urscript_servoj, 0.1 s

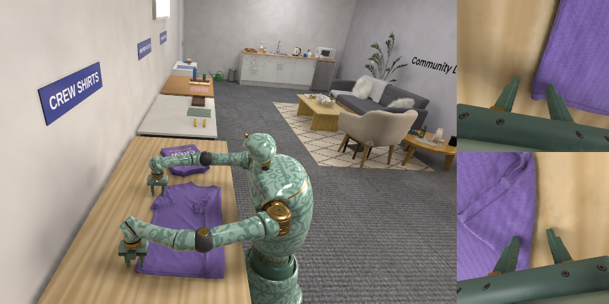R joints 93 24 -69 53 110 -116 -25, 683 -236 807, 0 1 -100, 100 -1 0, 46. L joints 100 20 -84 41 117 -107 -36, 700 252 806, -1 1 -100, -100 0 1, 46. Torso joints 182. Base. Camera 453 1035 1781, -11 -88 -46, -99 7 9
servoj([1.6253, 0.4126, -1.2081, 0.9235, 1.9230, -2.0163, -0.4351]) # right
rq_move(148) # right
servoj([1.7428, 0.3553, -1.4641, 0.7126, 2.0451, -1.8727, -0.6245]) # left
rq_move(148) # left
set_torso([0.182])
set_base([0.000, 0.000, 0.0000])

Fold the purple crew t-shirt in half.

servoj([1.6200, 0.4151, -1.2077, 0.9280, 1.9172, -2.0095, -0.4375]) # right
servoj([1.7372, 0.3592, -1.4642, 0.7213, 2.0394, -1.8654, -0.6233]) # left
set_base([0.000, 0.000, 0.0001])
